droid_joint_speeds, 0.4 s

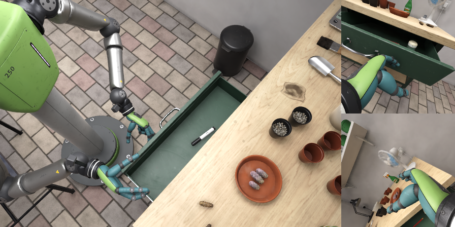R joints 0 26 -19 127 -37 -40 149, 549 -191 333, 82 57 10, 57 -82 -1, 96, tips 15 -10 123, 21 101 126, 4 103 125, -13 104 122, -28 103 103. L joints 21 33 -70 105 -17 -35 123, 445 -27 41, 15 -77 -62, -98 -19 0, 80, tips 16 2 125, 22 -90 126, 6 -96 125, -10 -40 66, -21 -39 59. Camera 685 -278 1124, -12 36 -92, 95 30 -1

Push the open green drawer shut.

[0.00, 0.00, 0.00, 0.00, 0.00, 0.00, 0.00, 0.00, 0.000, 0.000, 0.000, 0.000, 0.000, 0.000, 0.000, 0.000, 0.000, 0.000, 0.000, 0.000, 0.000, 0.000, 0.000, 0.15, -0.49, 0.22, -0.69, -0.05, 0.32, 0.12, 0.05, 0.000, 0.000, 0.000, 0.004, -0.012, -0.003, 0.000, 0.000, 0.000, 0.000, 0.000, 0.000, 0.000, 0.000, 0.000]
